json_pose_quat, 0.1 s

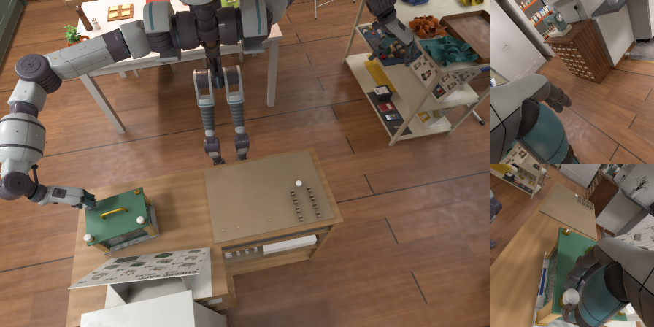R 657 -572 184, -2 -1 -100, 12 99 -1, 20, tips 20 37 153, 33 78 154, 9 76 154. L 268 739 409, 0 1 -100, -38 -92 -1, 119, tips 22 14 152, 30 -130 154, 6 -130 154. Base. Camera 1173 58 1210, -52 3 -86, 12 99 -4
{"right": {"position": [0.657, -0.572, 0.184], "rotation": [0.007, -0.058, -0.998, 0.006], "gripper": 0.020, "thumb": [0.020, 0.037, 0.153], "index": [0.033, 0.078, 0.154], "middle": [0.009, 0.076, 0.154]}, "left": {"position": [0.268, 0.739, 0.409], "rotation": [0.004, -0.981, 0.194, 0.003], "gripper": 0.119, "thumb": [0.022, 0.014, 0.152], "index": [0.030, -0.130, 0.154], "middle": [0.006, -0.130, 0.154]}, "base": [0.000, 0.000, 0.000]}

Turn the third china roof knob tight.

{"right": {"position": [0.655, -0.571, 0.184], "rotation": [0.002, -0.269, -0.963, 0.003], "gripper": 0.004, "thumb": [0.023, 0.051, 0.149], "index": [0.033, 0.073, 0.153], "middle": [0.008, 0.071, 0.152]}, "left": {"position": [0.267, 0.739, 0.409], "rotation": [0.005, -0.981, 0.194, 0.003]}, "base": [0.000, 0.000, 0.001]}
